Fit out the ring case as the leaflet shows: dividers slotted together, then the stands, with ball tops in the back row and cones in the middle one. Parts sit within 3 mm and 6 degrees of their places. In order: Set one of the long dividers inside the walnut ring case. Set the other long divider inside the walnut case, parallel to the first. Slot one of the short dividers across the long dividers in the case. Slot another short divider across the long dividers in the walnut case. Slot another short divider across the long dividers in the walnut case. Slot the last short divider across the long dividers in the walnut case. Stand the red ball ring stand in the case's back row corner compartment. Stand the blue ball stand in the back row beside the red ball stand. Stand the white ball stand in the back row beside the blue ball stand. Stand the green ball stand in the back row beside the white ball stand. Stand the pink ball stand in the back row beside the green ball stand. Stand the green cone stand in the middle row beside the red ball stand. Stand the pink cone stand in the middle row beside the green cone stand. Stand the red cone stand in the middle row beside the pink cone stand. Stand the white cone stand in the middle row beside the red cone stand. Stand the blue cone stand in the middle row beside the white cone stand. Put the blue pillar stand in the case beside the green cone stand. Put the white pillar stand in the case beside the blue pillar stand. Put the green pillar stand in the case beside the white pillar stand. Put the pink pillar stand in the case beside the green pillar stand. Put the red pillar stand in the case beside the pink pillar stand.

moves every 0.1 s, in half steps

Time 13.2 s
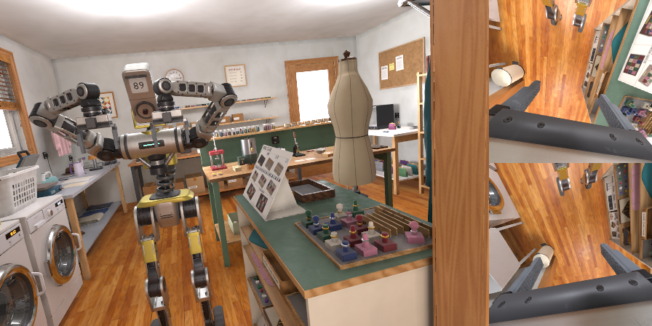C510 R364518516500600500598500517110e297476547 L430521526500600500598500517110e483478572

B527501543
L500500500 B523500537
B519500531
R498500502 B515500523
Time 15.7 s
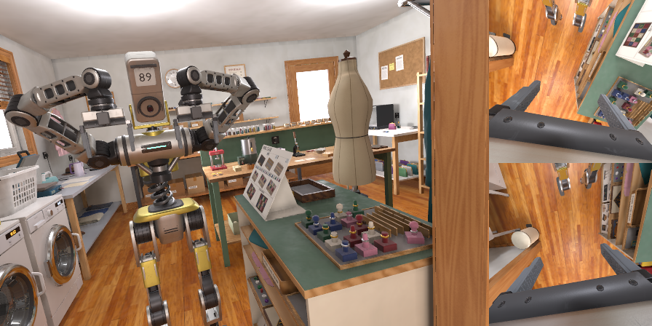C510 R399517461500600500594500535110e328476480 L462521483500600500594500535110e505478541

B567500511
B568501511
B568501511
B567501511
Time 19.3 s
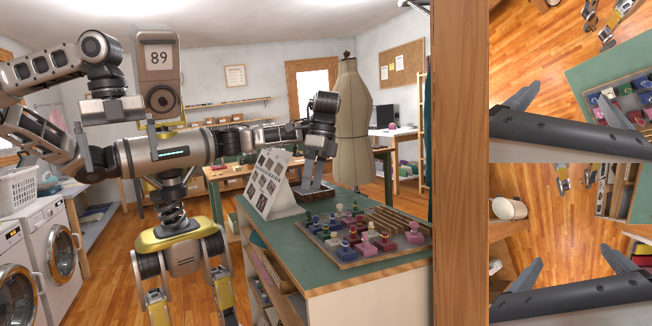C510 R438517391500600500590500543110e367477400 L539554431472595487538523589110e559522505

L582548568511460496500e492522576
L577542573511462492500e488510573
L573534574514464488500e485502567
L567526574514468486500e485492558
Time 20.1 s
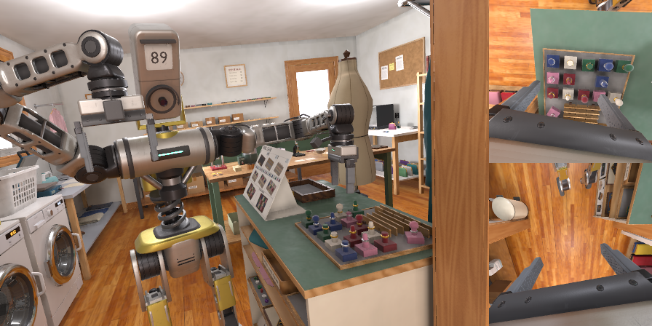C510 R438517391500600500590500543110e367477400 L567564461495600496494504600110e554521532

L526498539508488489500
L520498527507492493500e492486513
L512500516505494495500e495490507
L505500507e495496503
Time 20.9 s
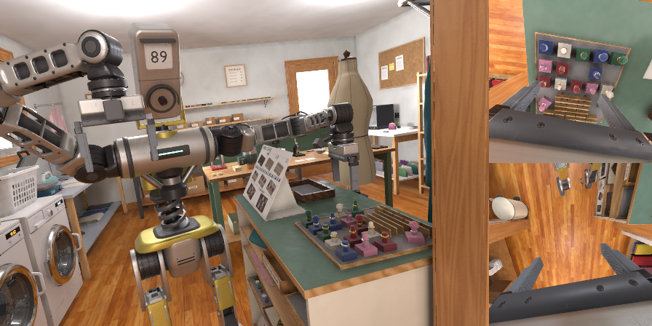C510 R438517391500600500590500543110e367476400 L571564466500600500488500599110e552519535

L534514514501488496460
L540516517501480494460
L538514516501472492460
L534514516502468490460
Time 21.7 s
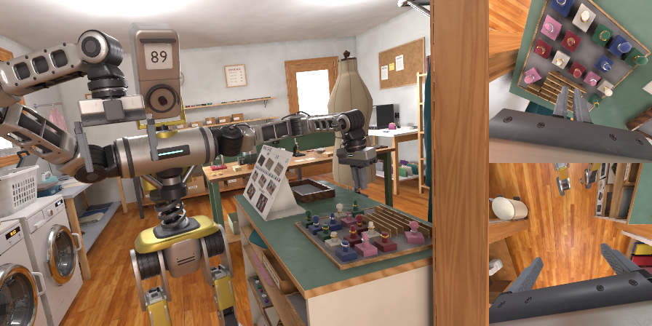C510 R438517391500600500590500543110e367476400 L587570473511599506448501585011e552518536

L530510515501468492500
L528512513502468490500
L528512513504468490500
L528512513505468493500
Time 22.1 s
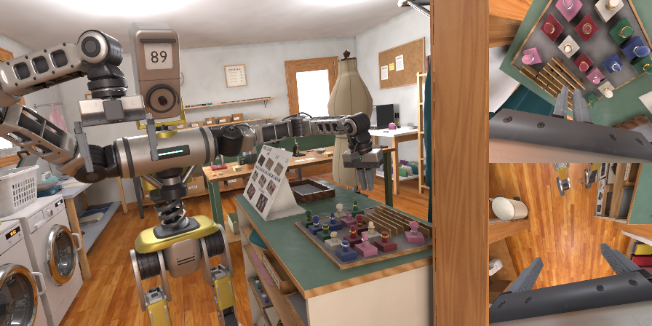C510 R438517391500600500590500543110e367476400 L593573476516598511428503570011e552519535

L530512515503468492500
L530512515503468492500
L528512515505468493500
L528510515505468493500
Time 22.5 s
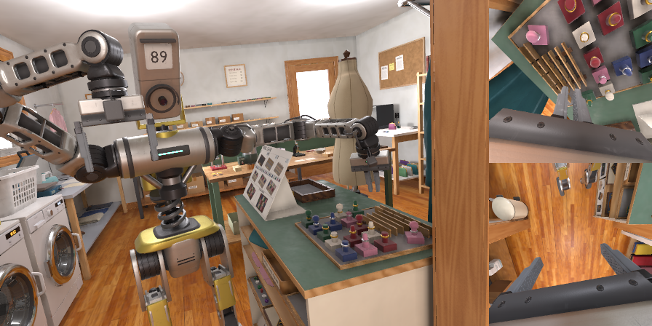C510 R438517391500600500590500543110e367476400 L600576479517597519413506550011e554522532

L528510515503468492500
L526512516503468494500
L526512514505470495500
L528512515505468495500
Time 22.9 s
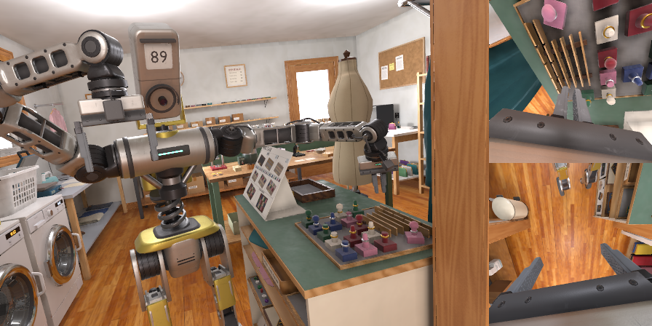C510 R438517391500600500590500543110e367476400 L606578483516595526404509527011e555525528

L526512514503468494500
L526512514503468494500e506524475
L526512514505468495500
L526516514505468497500
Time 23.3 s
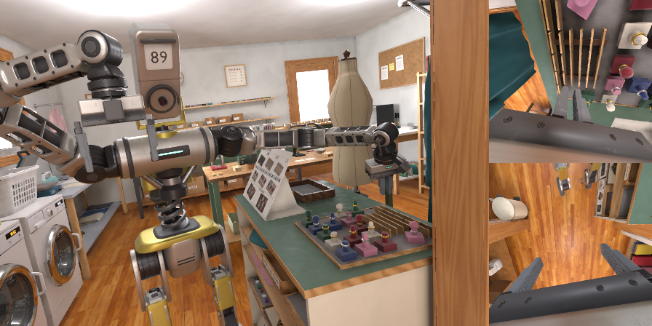C510 R438517391500600500590500543110e367476400 L612581486512594532401512503011e556530522

L528514513503468496500
L532522515503470496500
L536528518503474496500
L526534512502484498500
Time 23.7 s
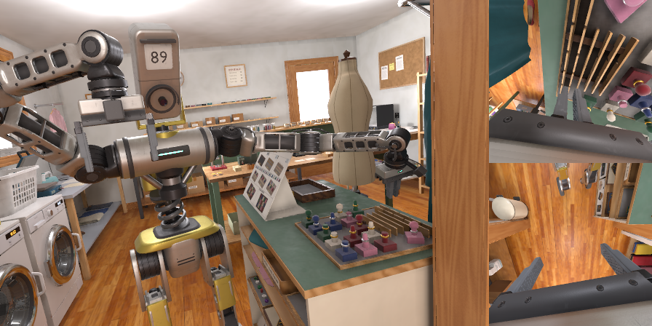C510 R438517391500600500590500543110e367476400 L619586489506593536403514481011e557534514

L515532506
L506518503
hold
L500500500
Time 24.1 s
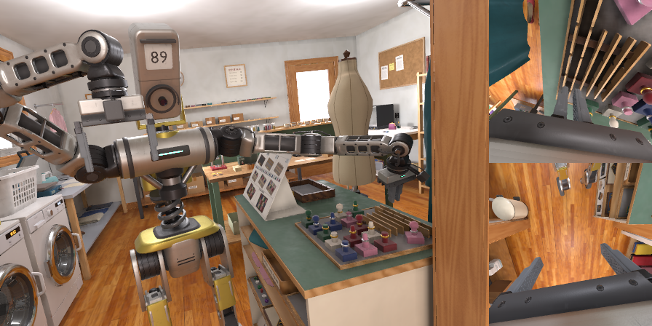C510 R438517391500600500590500543110e367476400 L620590490506593536403514481011e557536511

hold
hold
L500520500
L500540498
L500558498
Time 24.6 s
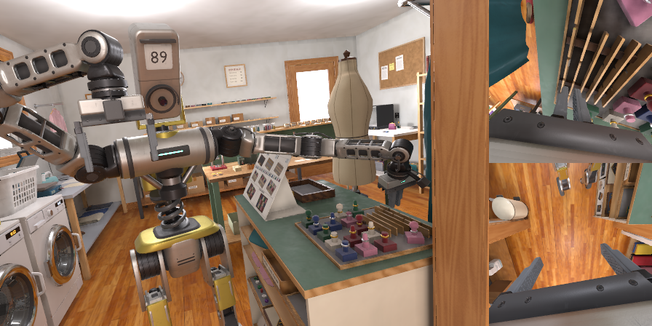C510 R438517391500600500590500543110e367476400 L620596489506593536403514481011e557537510

L500564500
L498552500
L500532500
L500514500
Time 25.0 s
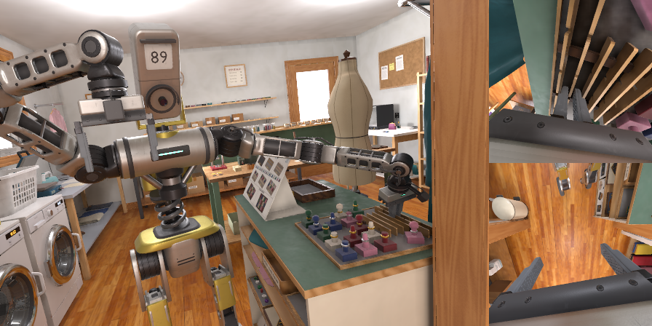C510 R438517391500600500590500543110e367476400 L620606490506593536403514481011e556541507

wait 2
L500500500
hold
L500500500500500500489
hold
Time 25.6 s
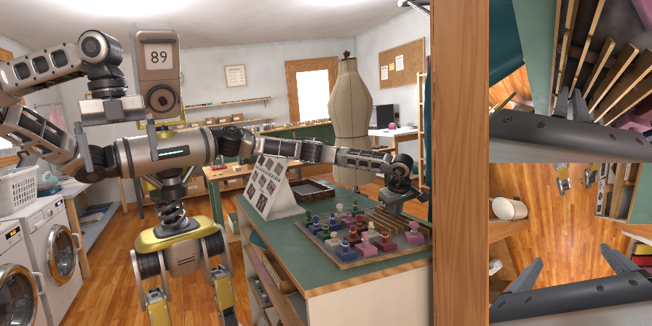C510 R438517391500600500590500543110e367476400 L620606490506593536403514481004e556541507

hold
hold
L502490500
L502470500
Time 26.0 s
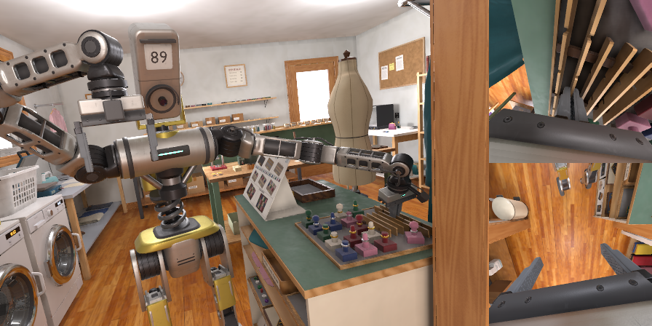C510 R438517391500600500590500543110e367476400 L620605489506593536403513481003e556541508

L502444502
L499420508
L490418527
L479432553
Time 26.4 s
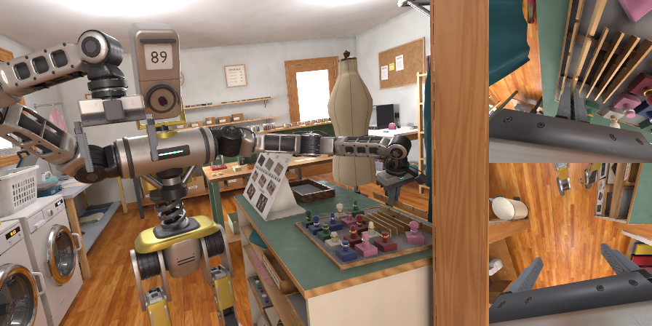C510 R438517391500600500590500543110e367476400 L619590492507593536403514481003e557535515

L472456576500500502500
L465478590499500504500
L463494593499498504500
L462500595499498504500
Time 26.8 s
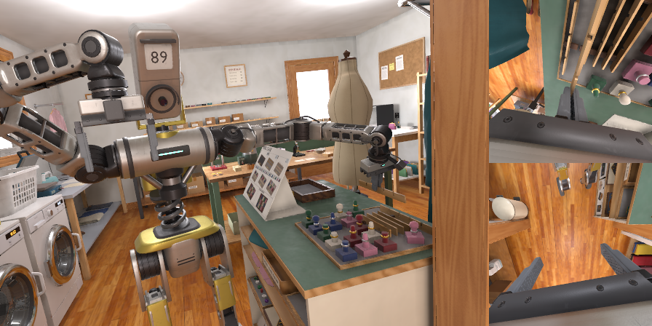C510 R438517391500600500590500543110e367476400 L612584511505593536403513481003e553520534

L462500595501498506500
L462500595e464440545
L463502593499500504500
L462502595499498506500
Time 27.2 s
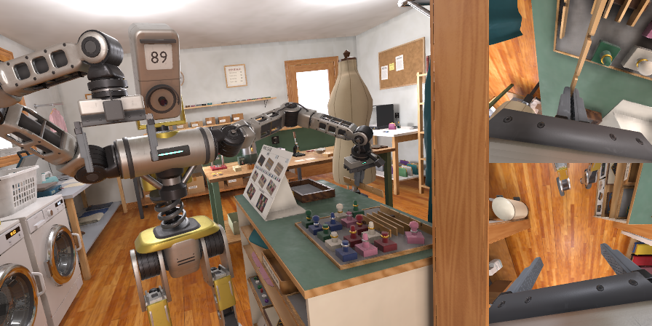C510 R438517391500600500590500543110e367476400 L604584532502593537402510480003e545505545

L464500596
L465500594501500504500
L463500593501500504500
L462502595501498504500
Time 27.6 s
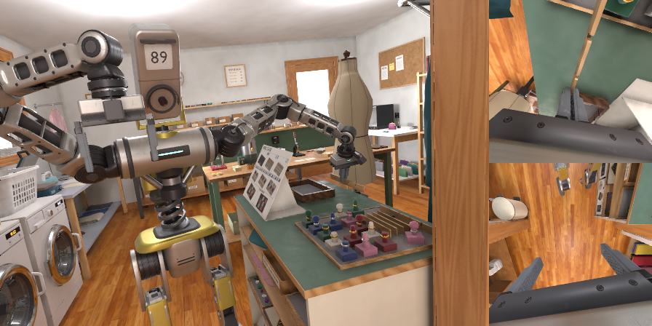C510 R438517391500600500590500543110e367476400 L596584553499593537402507480003e537497551

L464502596e467488527
L464500596499500504500e467494529
L462500595501500504500e470496526
L462500595501498504500
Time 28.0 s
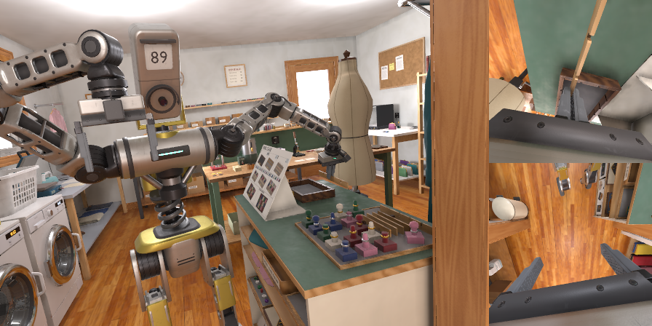C510 R438517391500600500590500543110e367476400 L588585575496593537402504479003e529495557

L465500594501498504500
L465500594501500504500
L462502595
L462504595500500502500
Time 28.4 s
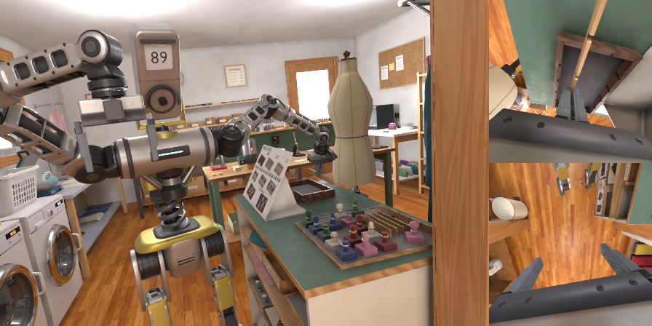C510 R438517391500600500590500543110e367476400 L580585596493592538402501479003e524496562

L465512590500498502500
L469528582
L478536559e493542519
L491536529
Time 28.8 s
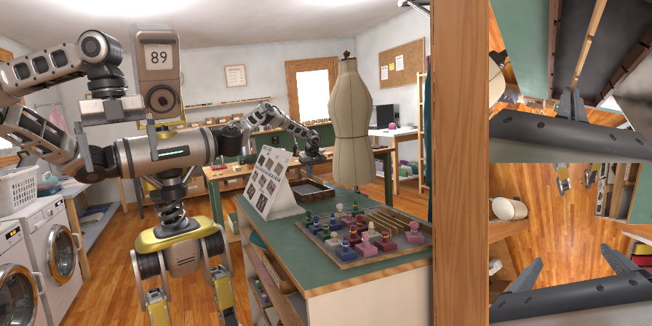C510 R438517391500600500590500543110e367476400 L573590614492593537403500478003e521504567

L499528508
L500514500
L500504498
hold
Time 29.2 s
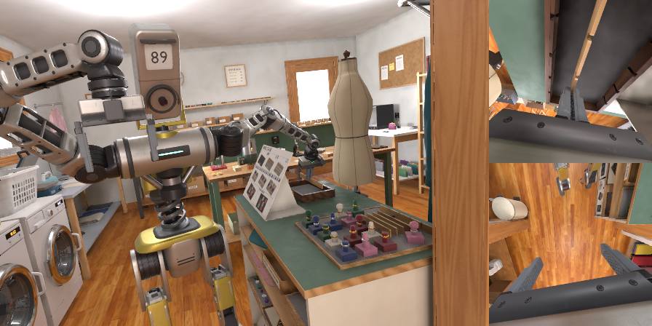C510 R438517391500600500590500543110e367476400 L573594615492592537402500478003e522506567

L500500500
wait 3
L498500502
L493502503
L491504503502498500500
L496506501
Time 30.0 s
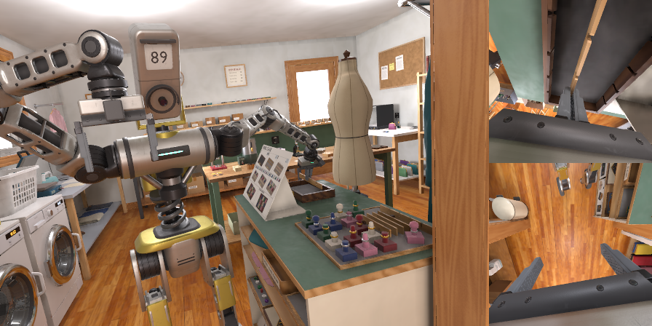C510 R438517391500600500590500543110e367476400 L572595615492592538403501477003e521506567

L500508500
L500508498
L500510498
L501510496
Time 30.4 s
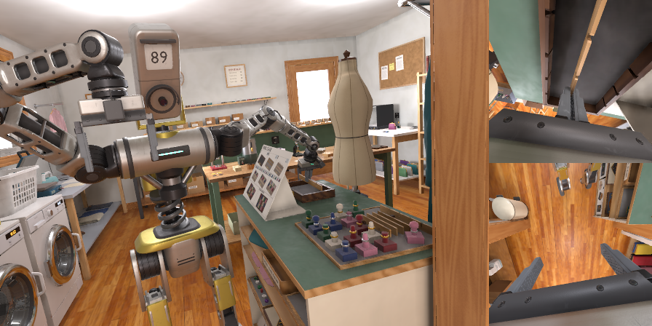C510 R438517391500600500590500543110e367476400 L572597615491592538403500477003e522507567

L501510496
L500512498
L500512500498502500500
L500510500496502499500
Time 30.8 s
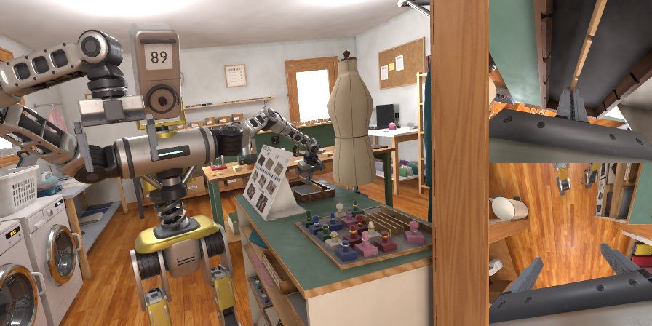C510 R438517391500600500590500543110e367476400 L572599614491592538403500477003e523509567

L500512502494500499500
L500514502492500499500
L500514502492500499500
L500514502
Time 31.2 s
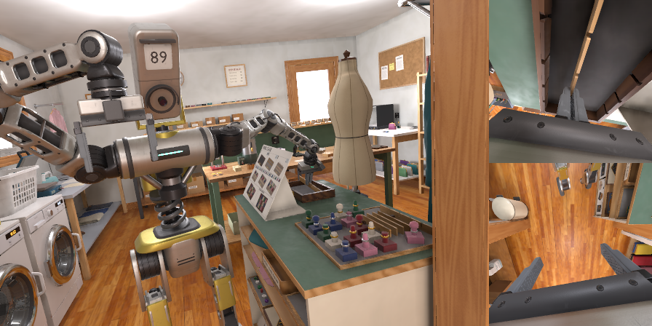C510 R437517391500600500590500543110e367476400 L572601615492594534403500478003e522511568

L500518502
L502502502
hold
hold
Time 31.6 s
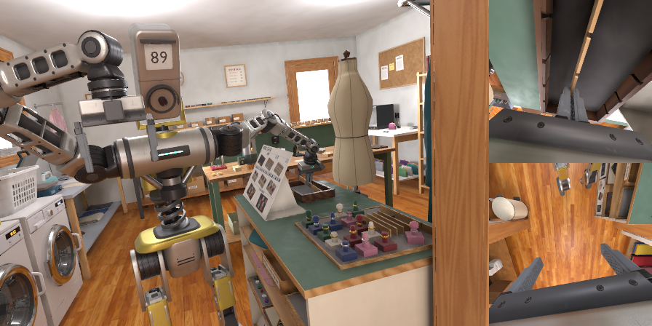C510 R438518391500600500590500543110e367476400 L572601615492594534403500477003e522511568

hold
L498502502500500500500
hold
L498498502
L498488502
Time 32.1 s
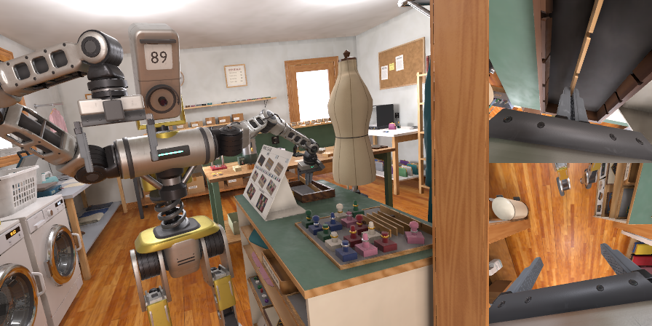C510 R438517391500600500590500543110e367476400 L572601615492594534403500477003e522511568

L500478500
L500472500
L500472500
L500474500
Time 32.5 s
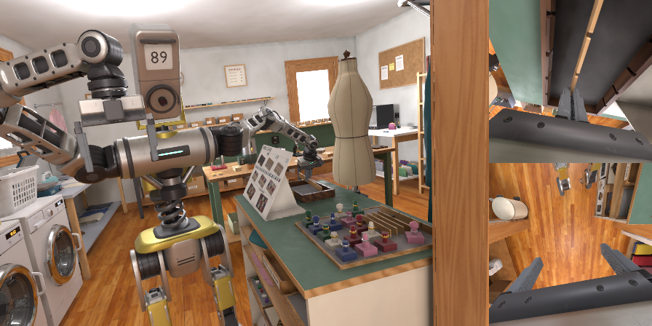C510 R438517391500600500590500543110e367476400 L572595615492594534403500477003e521507568

L500480500
hold
L500498500
hold
hold
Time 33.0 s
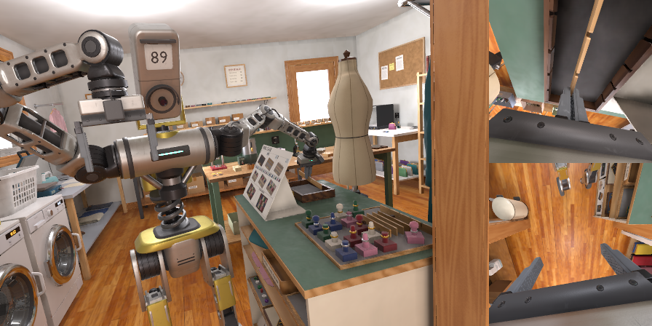C510 R438517391500600500590500543110e367476400 L572593615492594534403500477003e520506568

hold
L500502500498500500500
L500506500494500497500
L500510500490500496500
L500512498490500496500
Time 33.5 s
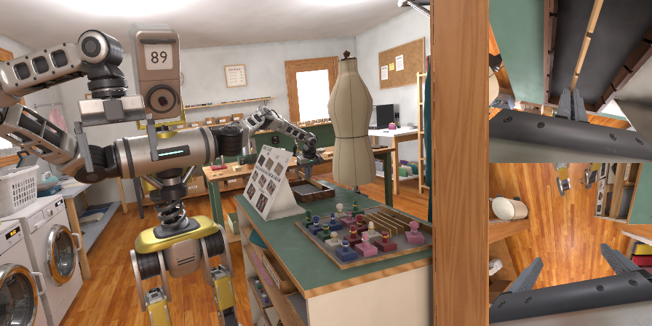C510 R438517391500600500590500543110e367476400 L572594615493595530403500478003e519507569

L500512498492498497500
L500508500
L500508500
L500510500
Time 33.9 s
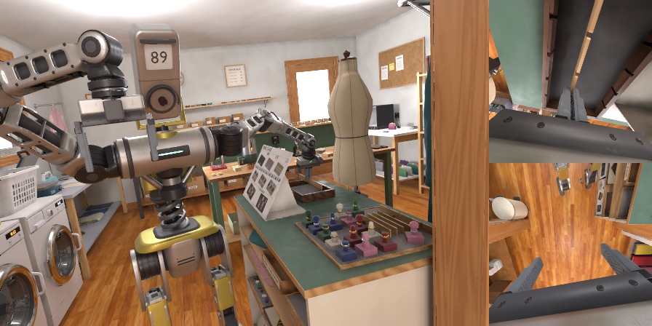C510 R438517391500600500590500543110e367476400 L572596615495596526403501477003e519510569

L500510500
L500510498
L503510496
L502510498
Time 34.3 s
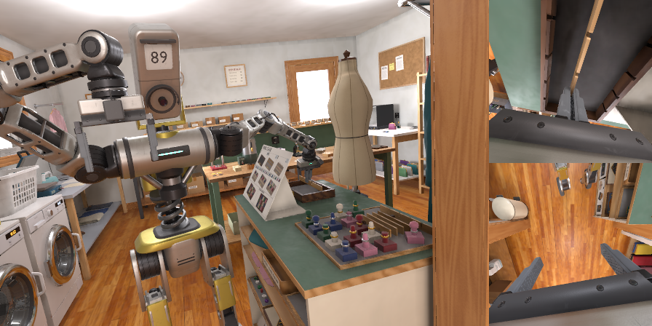C510 R438517391500600500590500543110e367476400 L572598614495596526403501477003e519511569

L500512500498500500500
L500512500496500499500
L500514500494500499500
L500514502494500499500
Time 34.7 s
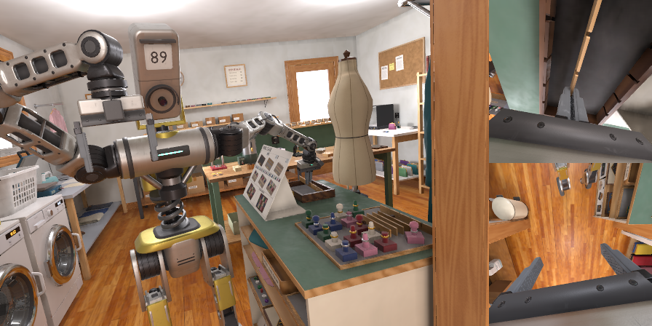C510 R437517391500600500590500543110e367476400 L572600615495597525403501477004e520513569

L498514502494500499500
L498516502
L502502502500500500500
L500502502498500502500
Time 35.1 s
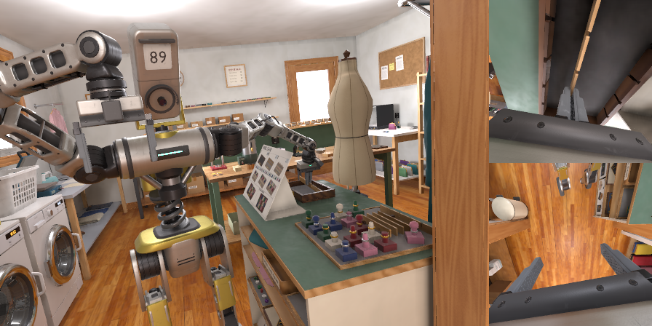C510 R437518391500600500590500543110e367476400 L572601615495597523403501477003e519514570

hold
L498502500500500500500
hold
hold
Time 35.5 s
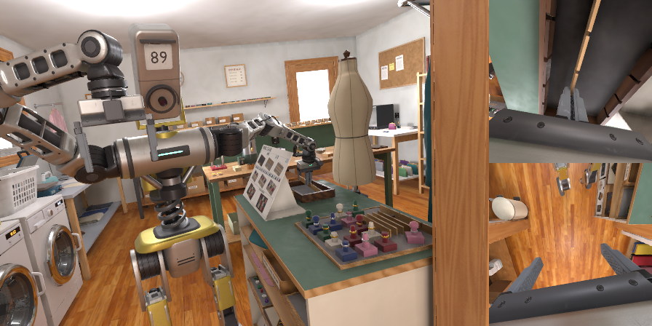C510 R437517391500600500590500543110e367476400 L572601615495597523403501477003e519514570

L498492500498500500500
L498480500
L498470502
L500470502500500502500
